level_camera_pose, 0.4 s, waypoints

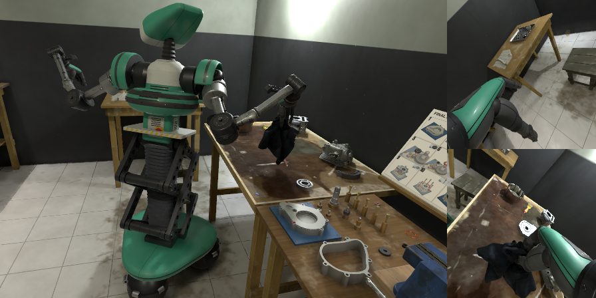R 280 372 1194, 2 100 0, 0 0 100, 0, tips 15 37 125, 22 51 126, 4 53 126, -13 47 121, -28 49 109. L -847 354 1665, 0 100 0, -27 0 -96, 96, tips 15 12 123, 21 -106 124, 4 -106 125, -13 -107 122, -28 -104 102. Base. Camera 581, 2 39 92, 100 -6 0
R570593548502600500500500600000t500500500i500500500m500500500r500500500l500500500 L288588666500600500473500404096t500500500i500500500m500500500r500500500l500500500 B500500500

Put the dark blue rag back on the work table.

R559607568501600501486500599000t506542477i496475487m501486493
